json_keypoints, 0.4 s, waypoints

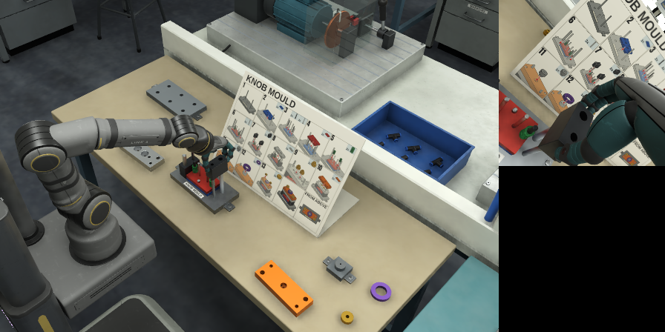R 397 -110 146, 1 0 -100, 100 -1 1, 50, tips 12 6 104, 17 68 105, 3 69 105. Base. Camera -245 -883 1151, 49 50 -71, 71 -70 0
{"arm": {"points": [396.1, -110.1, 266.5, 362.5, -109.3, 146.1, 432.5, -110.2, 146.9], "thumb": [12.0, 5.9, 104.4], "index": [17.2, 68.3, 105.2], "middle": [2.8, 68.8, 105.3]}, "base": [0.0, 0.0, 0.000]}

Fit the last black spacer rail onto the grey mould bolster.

{"arm": {"points": [395.5, -110.1, 256.0, 369.1, -109.4, 135.7, 424.5, -110.1, 136.4], "thumb": [15.0, 36.9, 99.4], "index": [16.7, 48.9, 101.3], "middle": [3.2, 57.4, 103.0]}, "base": [0.0, -0.1, 0.000]}
